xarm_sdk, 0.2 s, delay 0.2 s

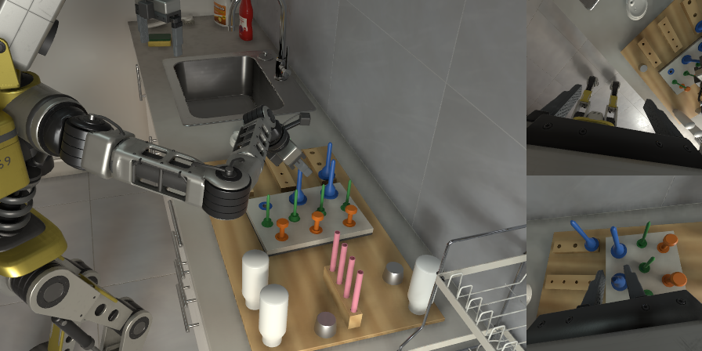R 519 -416 137, 57 -23 -79, -39 -92 0, 34. L 401 -50 396, 0 0 -100, 0 -100 0, 110. Base. Camera -454 -1072 949, 63 51 -58, 64 -77 2
right.set_servo_cartesian([519.4, -416.4, 136.8, -179.7, -37.8, -23.0])
right.set_gripper_position(259)
left.set_servo_cartesian([400.6, -49.9, 396.3, -180.0, 0.0, 0.0])
left.set_gripper_position(850)
base.move(0.0, 0.0, 0.0)

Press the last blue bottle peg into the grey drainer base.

right.set_servo_cartesian([586.2, -406.4, 175.1, -179.9, -34.5, -19.7])
left.set_servo_cartesian([400.7, -49.6, 396.2, -180.0, 0.0, 0.0])
